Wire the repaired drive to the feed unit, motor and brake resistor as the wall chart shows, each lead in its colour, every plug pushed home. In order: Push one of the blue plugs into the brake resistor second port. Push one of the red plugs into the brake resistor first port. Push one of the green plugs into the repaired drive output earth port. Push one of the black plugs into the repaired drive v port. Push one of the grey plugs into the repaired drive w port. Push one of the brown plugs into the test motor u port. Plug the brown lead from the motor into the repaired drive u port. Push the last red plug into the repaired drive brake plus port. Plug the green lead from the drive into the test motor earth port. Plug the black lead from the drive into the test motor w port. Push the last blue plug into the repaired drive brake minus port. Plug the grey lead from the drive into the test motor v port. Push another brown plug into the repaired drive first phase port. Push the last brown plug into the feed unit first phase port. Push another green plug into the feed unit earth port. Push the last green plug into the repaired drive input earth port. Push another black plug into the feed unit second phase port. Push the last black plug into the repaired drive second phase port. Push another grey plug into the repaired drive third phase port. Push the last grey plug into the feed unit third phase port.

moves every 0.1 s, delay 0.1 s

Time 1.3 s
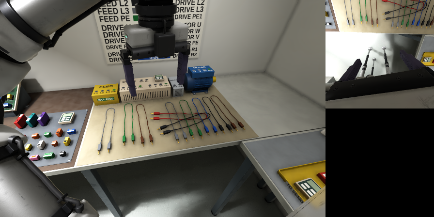C539 R499549324500600500590500543110e430534285 E475540

hold
B504501497
B514505488
B528510476
B541514466
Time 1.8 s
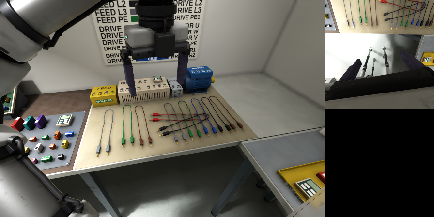C539 R499549324499600500590500543110e430534285 E475540

B550517459
B555518454
B557518453
B554517455
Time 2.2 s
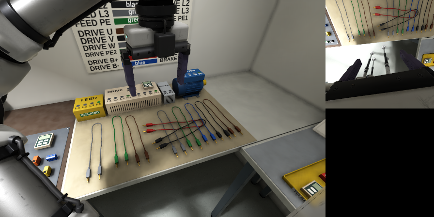C539 R499549324500600500590500543110e430534285 E475540

B547515461
B537512469
B524508479
B510504490
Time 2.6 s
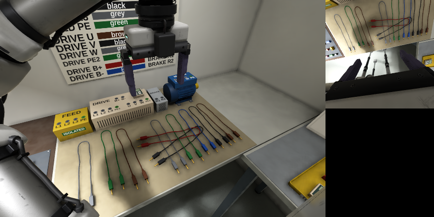C539 R499549324500600500590500543110e431534284 E475540

hold
hold
hold
hold
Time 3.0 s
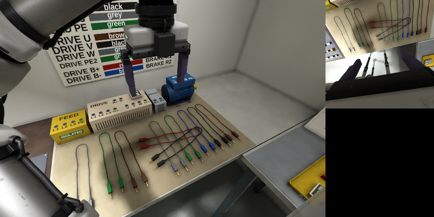C539 R499549324500600500590500543110e430534285 E475540

hold
hold
R500498500
R500493500e500493500
R500486500e500485500
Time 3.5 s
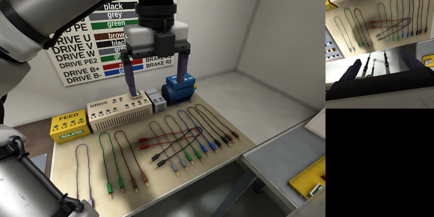C539 R499548324500600500590500543110e431533285 E475540

R500479500e500479500
R500474500e502476500
R500474500e502477500
R500478500e501480500
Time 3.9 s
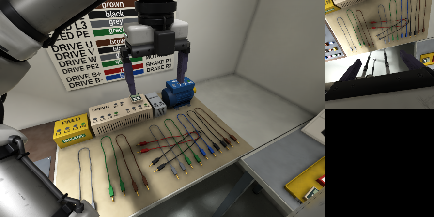C539 R499547324500600500590500543110e431532285 E475540

R500482500e500481500
R500482500e500481500
R500482500e500481500
R500482500e499482501
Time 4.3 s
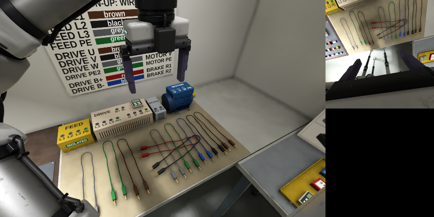C539 R499547324500600500590500543110e431532285 E475540

R500484500e498482500
R500489500e498485500
hold
hold
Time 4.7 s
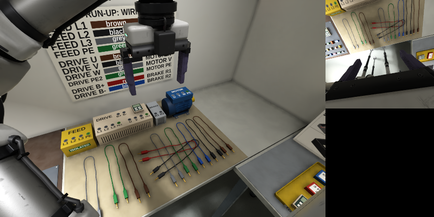C539 R499549324500600500590500543110e430534285 E475540

hold
hold
E501500
E514503
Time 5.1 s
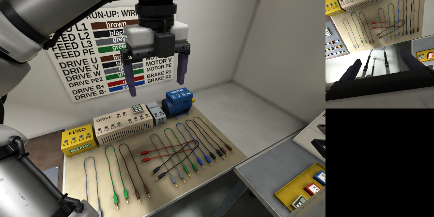C539 R499549324500600500590500543110e430534285 E475540

E539508
E564512
E574514
E560511
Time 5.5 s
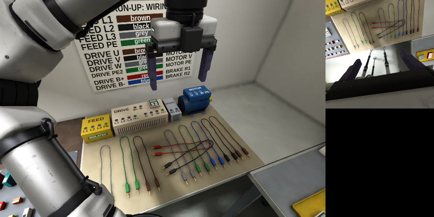C542 R519548322500600500597500523110e444533299 E487542

hold
hold
hold
hold
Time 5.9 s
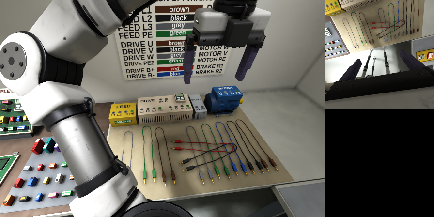C543 R530547320500600500599500511110e453533306 E494543

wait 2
R501502500499500500460
R507515501497500500460
R514529502493501499460
R520540504491501499500
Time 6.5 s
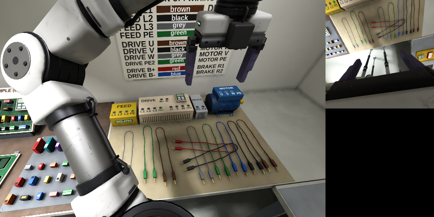C543 R532552320500600497599501511107e454536309 E494543

R522544504489501499460
R523546503489501499460e511521520
R523547503489501499460e512522520
R523547504489501499460e513525521
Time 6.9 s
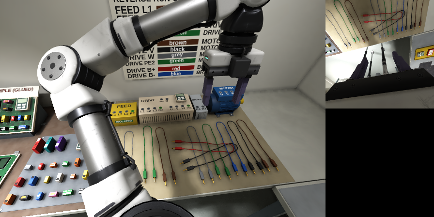C543 R542571322501598481600501509070e459545318 E494543

R523547504489501499460e515528521
R523546504489501499473e516530520
R523546504489500499500e516530518
R522546504489500499500
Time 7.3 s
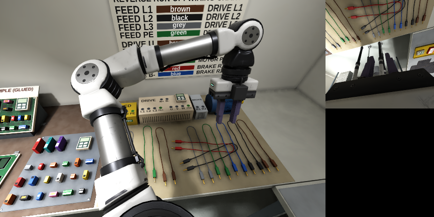C543 R552591323501593464600501507026e466558327 E494543

R522546503490501499500
R523546503490501499500
R523546504489501499500
R522546504489501499500
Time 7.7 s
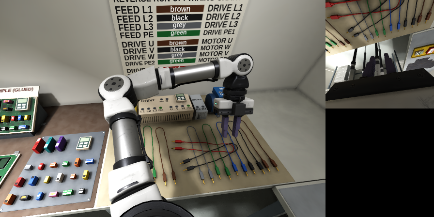C543 R562611325502586449600501506026e475573333 E494543

R522546504490501499500
R522545504490500499500
R521543503490500499500e525531504
R518538503491501499500e523526502
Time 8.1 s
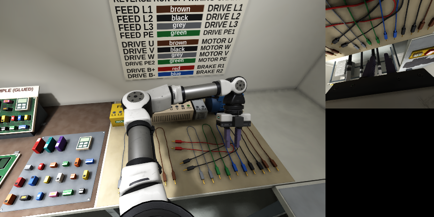C543 R571631327503576436600501505026e486588336 E494543

R514530502493501499500
R508517501
hold
hold
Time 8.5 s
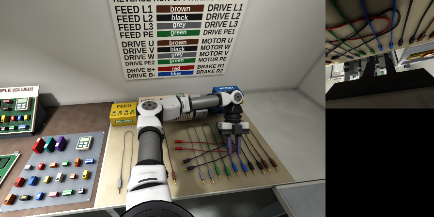C543 R576641328503571429600500504026e491594336 E494543

hold
hold
hold
R501508494500499500500
R502516487
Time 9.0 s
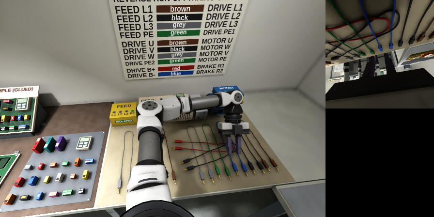C543 R576641328503571430600500504026e491594336 E494543

R503520483500499500500
R503519483500499500500
R502518484
R502516486500499500500
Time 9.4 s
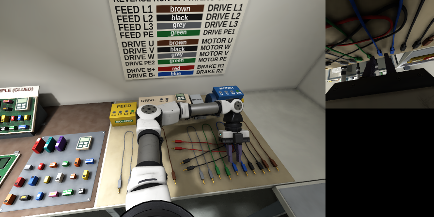C543 R577650321504571429600500506026e489600335 E494543

R501510491
R500504497500499500500
R500503498500499500474
hold
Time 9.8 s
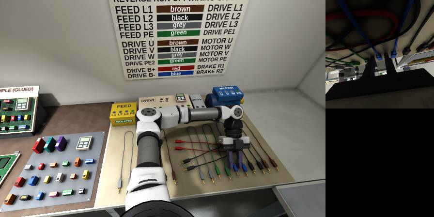C543 R578653318505571430600500507026e489601335 E494543

hold
hold
hold
hold
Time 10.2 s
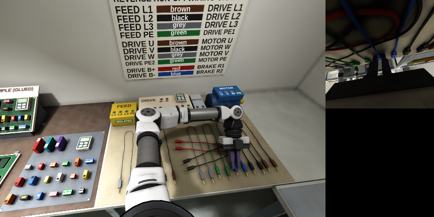C543 R578653318505571430600500507011e489601335 E494543

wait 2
R499490503504502499500
R498476508509503498500
R496465515514503497500
R494463520516504497500
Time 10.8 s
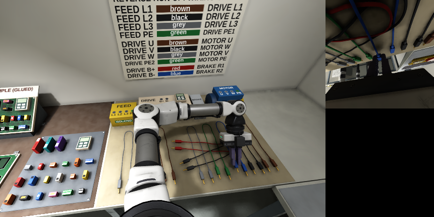C543 R577644321505579439600497504011e486593336 E494543

R493468525516505497500
R493474528516505497500
R493480530517504497500e490470498
R492484532517504497500e489473497
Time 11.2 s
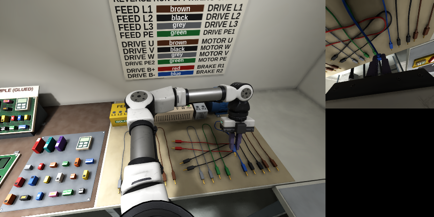C543 R574632333505591460600493496011e483580336 E494543

R491487533517504496500e487479496
R491488534517504496500e488483496
R491489535517504497500e489486496
R491488534517505497500
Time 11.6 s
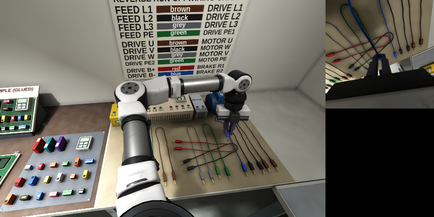C543 R570627348508598484599490487011e478572334 E494543

R491488534518505497500
R491488534518504497500
R491488534517504497500
R492488534517504496500
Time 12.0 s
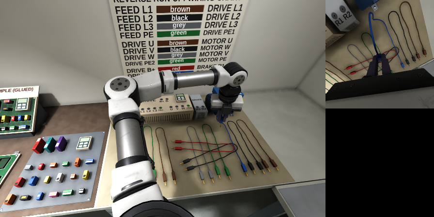C543 R566622362512599509597490478011e472567332 E494543

R491489534517504496500
R491489534517504497500
R491488534517504497500
R491488534517504496500
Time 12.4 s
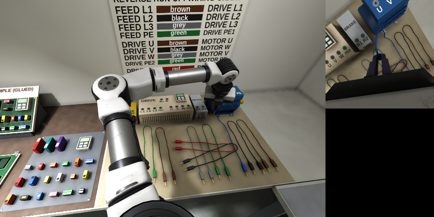C543 R562617377518593532595492470011e466565329 E494543

R492488534517505496500
R492489535517505497500
R492492534517504497500
R492498531517504496500
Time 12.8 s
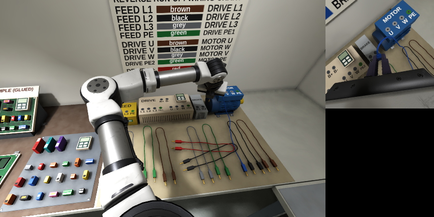C543 R558612392525581553592496461011e460566326 E494543

R494513522514503497500
R497527513510502498500e493525500
R500531506505501499500
R500527501
